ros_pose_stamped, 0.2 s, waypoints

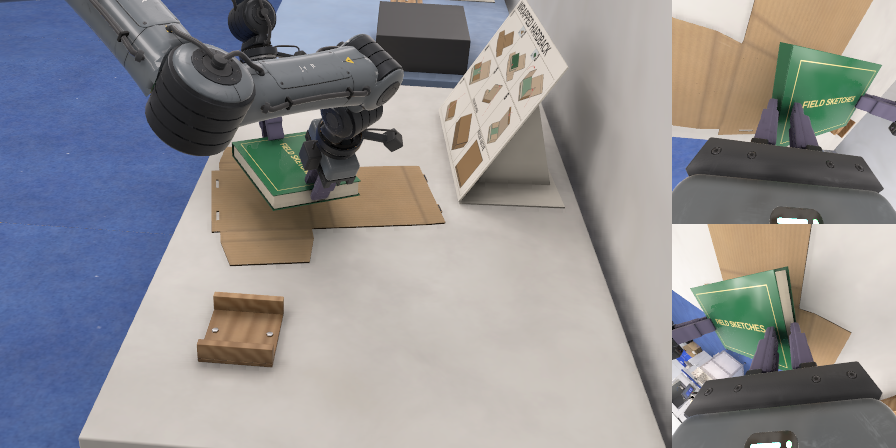R 407 -249 948, -1 53 -85, 1 -85 -53, 21. L 402 -40 946, 1 -52 -85, 2 -85 52, 21. Base. Camera -35 -1338 1577, 34 79 -51, 92 -38 4
right_pose: {position: {x: 0.4068, y: -0.2493, z: 0.9483}, orientation: {x: -0.961, y: -0.008, z: 0.004, w: 0.275}}
right_gripper: {position: 0.0205}
left_pose: {position: {x: 0.4021, y: -0.0398, z: 0.9458}, orientation: {x: 0.963, y: 0.012, z: 0.003, w: 0.270}}
left_gripper: {position: 0.0206}
base: {forward: 0.0000, left: 0.0000, turn_left: 0.000}

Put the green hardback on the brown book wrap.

right_pose: {position: {x: 0.3793, y: -0.2170, z: 0.9425}, orientation: {x: -0.954, y: 0.042, z: -0.015, w: 0.296}}
right_gripper: {position: 0.0305}
left_pose: {position: {x: 0.3955, y: -0.0359, z: 0.9447}, orientation: {x: 0.956, y: -0.045, z: -0.010, w: 0.289}}
left_gripper: {position: 0.0306}
